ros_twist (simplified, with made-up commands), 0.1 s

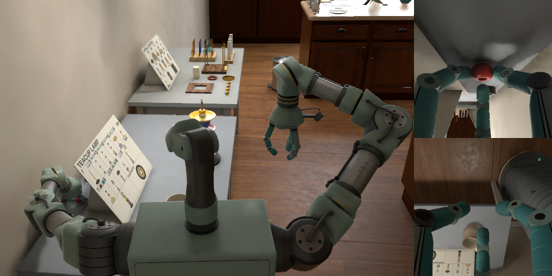R 418 -238 1120, 0 0 -100, -80 59 0, 39, tips 0 -28 146, 24 14 146, -23 14 146. L 716 519 763, 63 -5 -78, -32 89 -32, 24, tips 0 23 146, 19 -13 146, -13 -7 143. Base. Camera -598 -21 1704, 89 1 -47, 0 -100 -3

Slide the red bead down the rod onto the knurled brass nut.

right_twist: {linear: {x: 0.000, y: 0.000, z: 0.000}, angular: {x: 0.00, y: 0.00, z: 0.00}}
right_gripper: {position: 0.039}
right_thumb: {thumb_x: 0.000, thumb_y: 0.000, thumb_z: 0.000}
right_index: {index_x: 0.000, index_y: 0.000, index_z: 0.000}
right_middle: {middle_x: 0.000, middle_y: 0.000, middle_z: 0.000}
left_twist: {linear: {x: 0.000, y: 0.000, z: 0.000}, angular: {x: 0.00, y: 0.00, z: 0.00}}
left_gripper: {position: 0.010}
left_thumb: {thumb_x: 0.000, thumb_y: 0.000, thumb_z: 0.000}
left_index: {index_x: 0.000, index_y: 0.000, index_z: 0.000}
left_middle: {middle_x: 0.000, middle_y: 0.000, middle_z: 0.000}
cmd_vel: {linear: {x: 0.000, y: 0.000}, angular: {z: 0.00}}
